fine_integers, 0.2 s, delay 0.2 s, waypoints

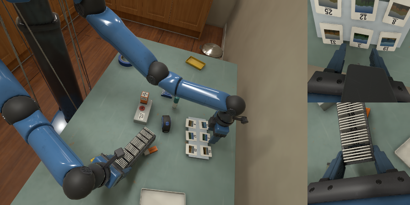R 591 171 94, -30 53 -79, 87 49 0, 62. L 590 598 49, 0 0 -100, -85 53 -1, 56. Base. Camera 822 127 773, -53 31 -79, 38 92 11
59064,17093,9429,-12820,-21888,-4332,6153,59007,59792,4931,-15251,27456,-92,5600,0,0,0

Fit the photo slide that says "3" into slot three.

59009,17060,9463,-12801,-21928,-4382,5173,58946,59704,4888,-15448,27411,35,5600,6,-3,-11
